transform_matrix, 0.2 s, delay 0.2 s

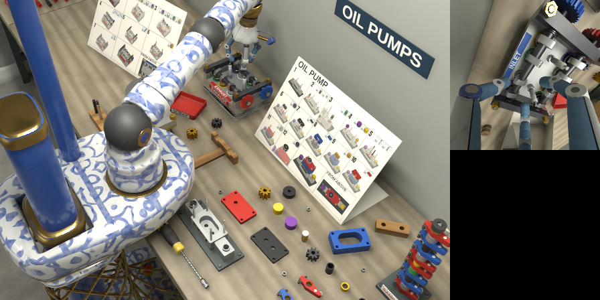R 600 311 121, -13 -1 -99, -99 -3 13, 56, tips 0 -36 146, 31 18 146, -30 17 147. Base. Camera -211 -837 1236, 36 56 -74, 84 -54 1
matrix: 0.032 -0.991 -0.130 0.600 -0.999 -0.031 -0.011 0.311 0.007 0.130 -0.991 0.121; gripper: 0.056; thumb: 0.000 -0.036 0.146; index: 0.031 0.018 0.146; middle: -0.030 0.017 0.147
base: 0.000 0.000 0.000

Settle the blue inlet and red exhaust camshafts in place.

matrix: 0.031 -0.992 -0.119 0.600 -1.000 -0.030 -0.008 0.311 0.004 0.119 -0.993 0.093; index: 0.032 0.018 0.146; middle: -0.031 0.018 0.147
